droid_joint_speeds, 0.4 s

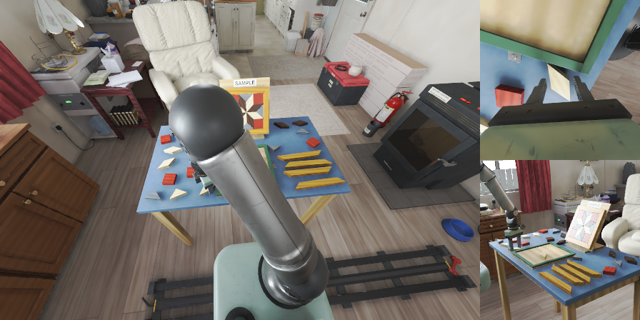R joints -50 32 -19 120 19 31 84, 398 247 25, 0 0 -100, -92 -39 0, 54. Torso joints 463. Base. Camera 8 142 688, 62 -6 -78, -10 -99 0

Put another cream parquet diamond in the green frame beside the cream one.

[0.00, 0.01, 0.00, 0.00, 0.00, 0.00, -0.01, 0.71, 0.000, 0.000, 0.000, 0.000]
